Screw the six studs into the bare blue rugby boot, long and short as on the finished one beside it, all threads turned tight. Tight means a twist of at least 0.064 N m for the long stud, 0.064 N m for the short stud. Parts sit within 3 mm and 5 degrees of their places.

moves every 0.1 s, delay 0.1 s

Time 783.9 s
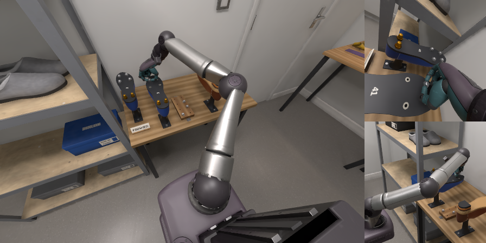C553 R459615404500600500401500511005t518532606i518560607m507543572r490540563l479539558e551577345

R502499498501566501500t500508497m500500497e489430451
R502500497501568501500m500500497r500500497l500500498
R502500497501569501500m500500497r500501497l500500498
R502500497501570501500e439450459
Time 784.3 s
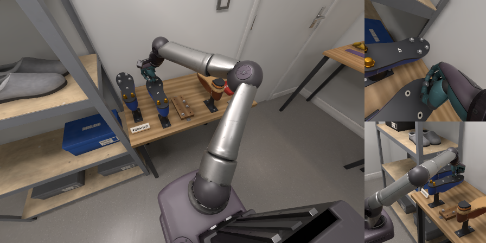C553 R459615404501600499429501571005t518533606i519560608m507543568r490540560l479540555e549557332

R503500497501572501500m500500497r500501497l500501498
R502499497502574500500
R502499497502576500500e435502503
R501499496502564499500t500504499i501495498
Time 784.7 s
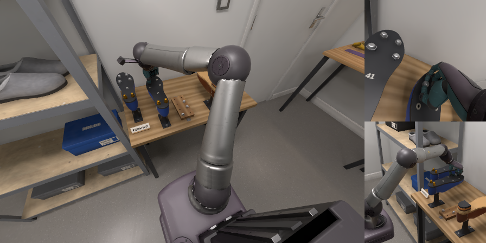C553 R460615404500600498499502600005t518533606i519561608m507544565r490541557l479540552e530544322

R501499497502542499500t499500500i500499500m500500501r500500501l500500501
R501499497t500498501i500502500
Rt499496500i499504499
Rt500495501i500505499
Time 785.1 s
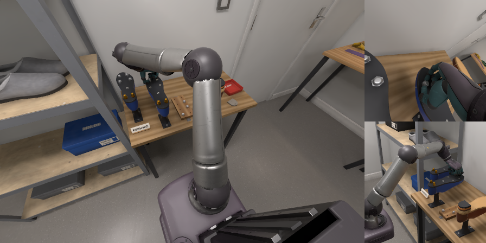C553 R460615404500600500552500585006t518532606i519561609m507543565r490541558l478540553e517547324

Rt500497500
Rt500499499i500503500m500500503r500500502l500500501
Rt500500499i499501500m500500505r500500503l500500503
Rm500500506r500500504
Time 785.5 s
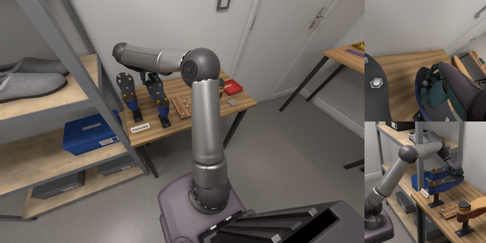C553 R460615403500600500554500584012t518528607i519566608m507543566r490541558l478540553e516547324

R501499500500488500500m500500505r500500504l500500503
R501499500500466500500m500500504
R502499501500445500500l500500502e547488488
R502499500500432500500r500500502
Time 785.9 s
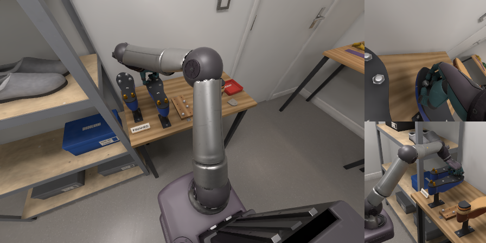C553 R460615404500600500543500590012t518528606i518567608m507543573r490541563l478540557e519546323

R501500500500428500500e565508505
R500499500500428501500l501500501
R500499501501430501500r500499501e566543535
R500498502501431502500
